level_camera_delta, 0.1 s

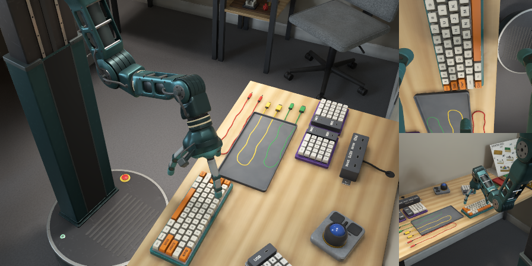R 6 869 768, 0 100 0, -48 0 88, 148, tips 0 -85 152, 73 42 152, -73 42 153. Base. Camera 1784, 0 69 73, 100 0 0

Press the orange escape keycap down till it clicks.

done
